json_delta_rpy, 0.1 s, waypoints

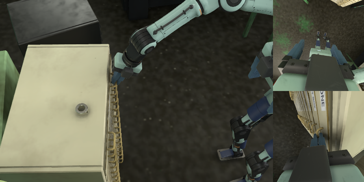R 660 -186 21, 43 -8 -90, 89 -14 44, 7. L 335 140 314, 0 0 -100, 0 -100 0, 94. Camera 724 465 880, -12 -56 -82, -98 21 0

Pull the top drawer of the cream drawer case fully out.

{"right": {"position": {"x": -43.0, "y": 8.8, "z": -1.0}, "rotation": {"roll": 0.7, "pitch": 0.4, "yaw": -1.7}, "grip": 0.00}, "left": {"position": {"x": 0.5, "y": -0.5, "z": 1.0}, "rotation": {"roll": -0.1, "pitch": 0.0, "yaw": 0.0}}}
